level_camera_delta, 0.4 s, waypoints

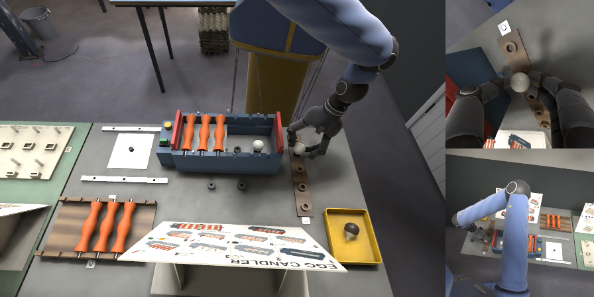R 255 695 469, -27 96 -4, 85 21 -49, 33, tips 0 -30 177, 15 26 178, -15 26 179. Base. Camera 1570, -2 83 56, 100 2 0

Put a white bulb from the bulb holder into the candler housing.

R500496500500501499483t500513496i500493498m500493497 B500500500
